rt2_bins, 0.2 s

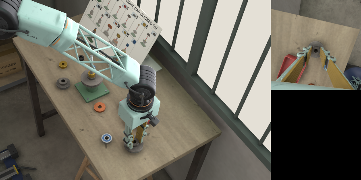R 836 -584 50, 0 1 -100, -100 -7 0, 34. Camera 309 -1225 1379, 39 49 -78, 84 -54 7

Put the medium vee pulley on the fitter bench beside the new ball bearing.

0 128 128 123 128 128 128 219
